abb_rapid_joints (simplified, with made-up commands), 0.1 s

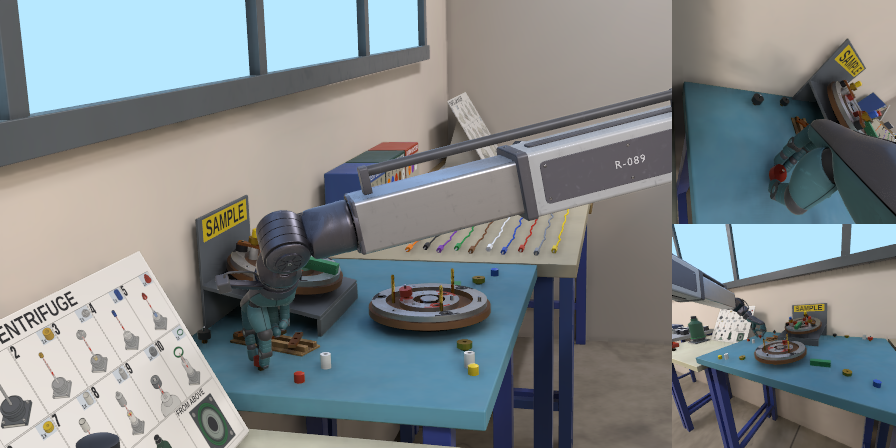R joints -23 80 213 -38 -74 87, 752 188 874, 0 0 -100, 58 -82 0, 18, tips 15 30 123, 24 63 123, 7 62 123, -8 31 79, -18 33 70. Torso joints 700. Base. Camera 248 1480 1369, 27 -94 -21, -96 -27 -4
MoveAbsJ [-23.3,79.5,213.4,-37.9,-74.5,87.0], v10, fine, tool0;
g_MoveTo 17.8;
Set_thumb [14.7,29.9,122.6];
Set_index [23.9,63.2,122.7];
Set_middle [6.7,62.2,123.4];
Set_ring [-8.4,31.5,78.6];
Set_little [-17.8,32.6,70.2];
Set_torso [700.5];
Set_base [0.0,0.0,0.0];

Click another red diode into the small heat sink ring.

g_MoveTo 0.4;
Set_thumb [16.7,45.9,117.6];
Set_index [22.9,57.2,121.7];
Set_middle [5.7,57.2,120.4];
Set_ring [-8.4,30.5,74.6];
Set_little [-16.8,31.6,66.2];
